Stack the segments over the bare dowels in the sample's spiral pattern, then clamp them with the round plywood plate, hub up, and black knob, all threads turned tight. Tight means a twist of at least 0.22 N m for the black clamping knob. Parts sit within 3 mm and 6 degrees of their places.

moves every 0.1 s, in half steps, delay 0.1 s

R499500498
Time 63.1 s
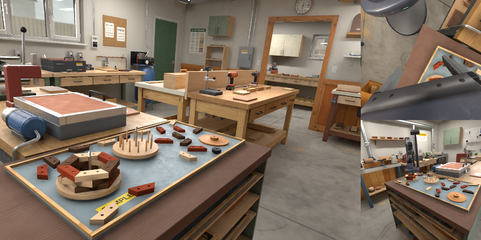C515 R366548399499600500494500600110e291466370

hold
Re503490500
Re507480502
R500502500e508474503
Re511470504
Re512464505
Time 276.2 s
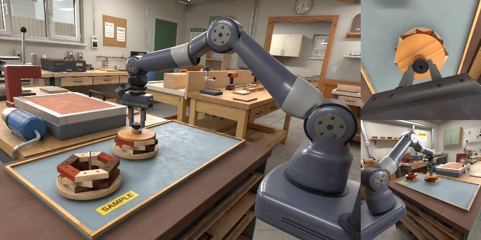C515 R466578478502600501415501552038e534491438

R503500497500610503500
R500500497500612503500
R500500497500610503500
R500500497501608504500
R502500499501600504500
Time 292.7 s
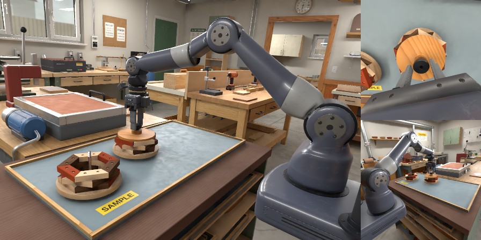C515 R465578477501600500522500598047e534491438

R503498500500402500500
R503498500500394500500
R503498500500394500500
R503498500503396500500
R503498500501394502500
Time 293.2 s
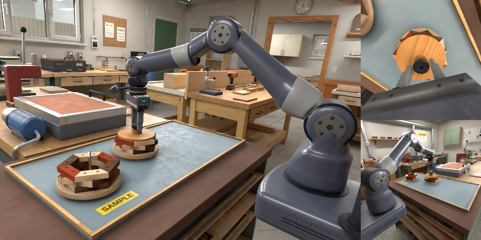C515 R465578477501600501433500574047e535491438

R503498500500392500500
R501498502502394499500
R500498500502392499500
R502498499500394500500
R503498500500394500500
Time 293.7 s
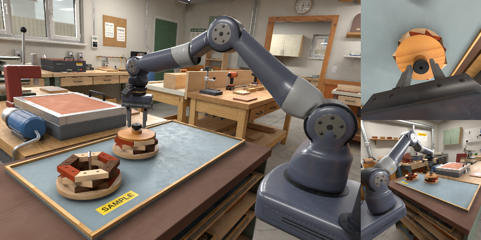C515 R465578477500600501402500482047e535490438

R503498500500392500500
R503498500502392499500
R503498500502394499500
R502498499500396500500
R503500500500394500500
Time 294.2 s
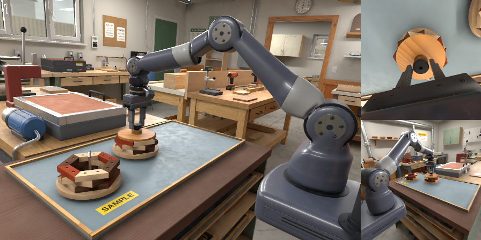C515 R465578477499600500463500407047e535490438

R503498500502394499500
R503498500502394499500
R502498499500394500500
R503498500500394500500
R503498500502392499500
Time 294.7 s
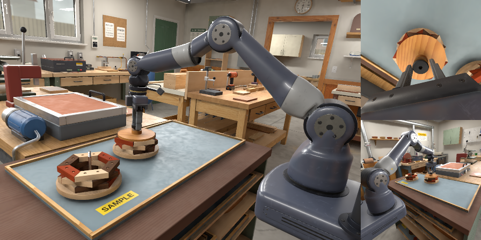C515 R465578477499600499558500419047e535491438

R503498500502394499500
R502498499500396500500
R504498499500394500500
R504498499500394500500
R503498500500394500500
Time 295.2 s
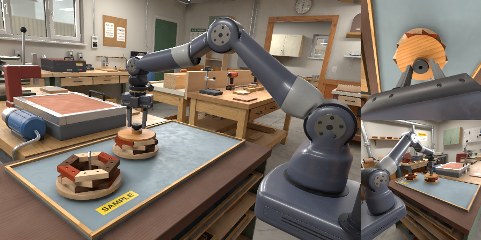C515 R465578477500600499600500506047e535491438

R503498500500394500500
R503498500500418500500
R503498500501460502500
hold
hold
